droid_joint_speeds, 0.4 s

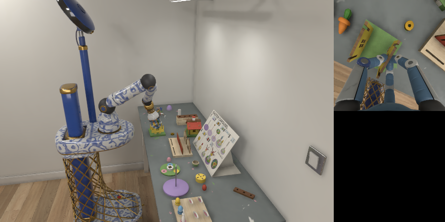R joints 27 55 62 135 -106 47 -158, 422 167 78, 31 9 -95, 4 -100 -8, 2, tips 0 -13 147, 5 4 146, -6 4 145. Torso joints 591. Base. Camera 147 -1571 953, 18 90 -39, 98 -20 -1

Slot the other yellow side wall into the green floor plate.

[-0.04, 0.07, -0.07, -0.01, -0.10, 0.01, 0.07, 1.00, 0.000, 0.000, 0.000, 0.000, 0.000, 0.000, 0.000, 0.000, 0.000, 0.000, 0.000, 0.000, 0.000]
